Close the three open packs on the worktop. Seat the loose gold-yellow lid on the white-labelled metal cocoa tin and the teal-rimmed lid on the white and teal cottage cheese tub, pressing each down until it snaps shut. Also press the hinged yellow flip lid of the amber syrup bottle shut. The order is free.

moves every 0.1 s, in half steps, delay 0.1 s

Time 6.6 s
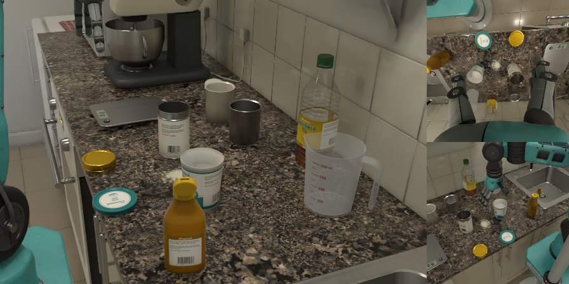C526 R443565498500600500463500593106t500436622i519562623m500562623r481562623

hold
R508504488t500503500i500496500m500496500r500496500
R521510472t500507500i500493500m500493500r500493500
R535516448t500510500i500490500m500490500r500490500
R550522429t500511499i500490499m500490499r500490499
R558524418t500510499i500489499m500489499r500489499
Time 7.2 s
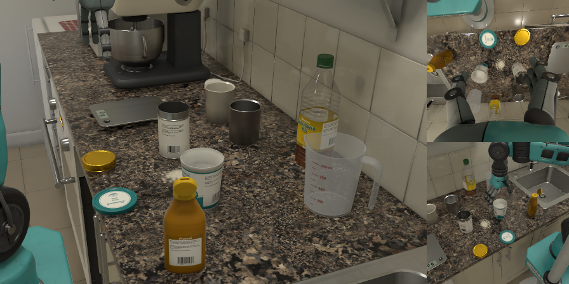C526 R449567490500600500463500593095t500444622i519554624m500554624r481554624

R561526415t500508500i500489500m500489500r500489500
R561526415t500506500i500489500m500489500r500489500
R561528413t500505500i500489500m500489500r500489500
R559528415t500506500i500488500m500488500r500488500
R561526413t500508499i500488500m500488500r500488500
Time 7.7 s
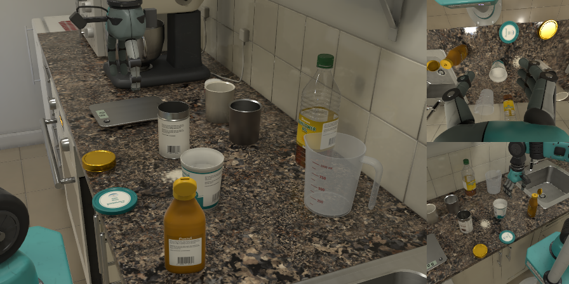C526 R465575467500600501463499593070t500454622i519538623m500538623r481538623

R561528413t500509499i500495500m500495500r500495500
R561528415t500510500i500495500m500495500r500495500
R561526415t500510500
R561526415t500506500i500499500m500499500r500499500
R559526415t500508499i500494499m500494499r500494499
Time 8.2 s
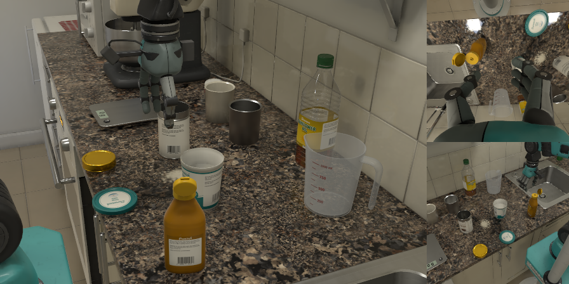C526 R482582443500600501463499593049t500465622i519529623m500529623r481529623

R558526420t500501500i500499500m500499500r500499500
R546522434t500503500
R534516453t500508499i500498500m500498500r500498500
R519508472t500503500i500501500m500501500r500501500
R508502488t500501500
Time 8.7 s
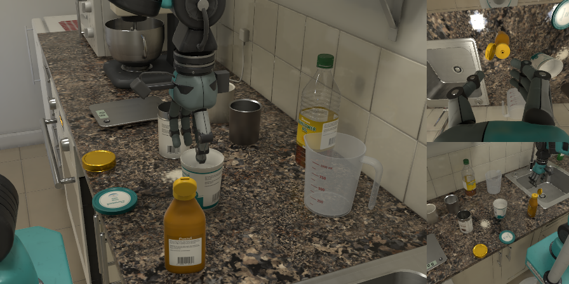C526 R495588426500600501463499593041t500471621i519526623m500526623r481526623

hold
hold
hold
hold
hold
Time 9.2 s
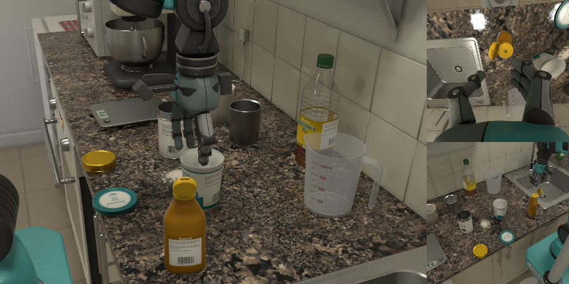C526 R495588425500600500463500593042t500471621i519528623m500528623r481528623

R488508488
R475518478
R473528479
R477538484
R486546490
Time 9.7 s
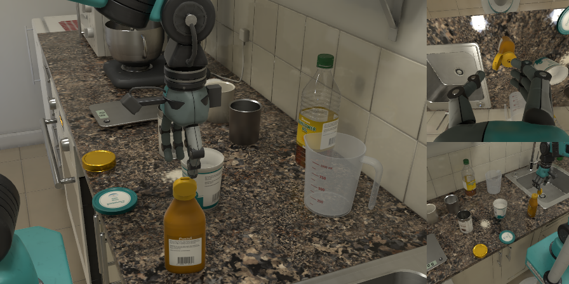C526 R491593421500600500463500593042t500471621i519528623m500528623r481528623

R494548501
R497532519
R497512535
R494498544
R494494544
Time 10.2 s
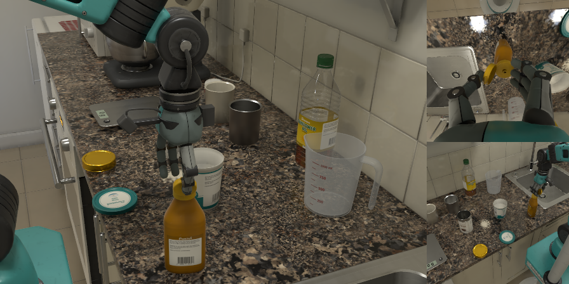C526 R489601426500600500463500593042t500471622i519528623m500528623r481528623

R496498544
R496506544
R497512539
R497518529
R499518515
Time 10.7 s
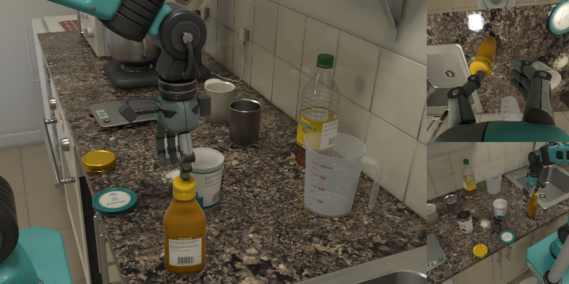C526 R488602437500600500463500593042t500470622i519528623m500528623r481528623

R499518504
R498522500t500501501
R498524500
R500528500
R500532500t500503501
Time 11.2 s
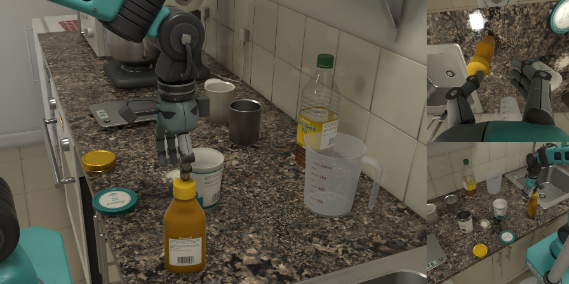C526 R488603438502600498464502593044t500469621i519528623m500528623r481528623

R498532500t500503502
R498532500t500504502
Rt500504503
Rt500505503
R500528500t500502503i500504500m500504500r500504500
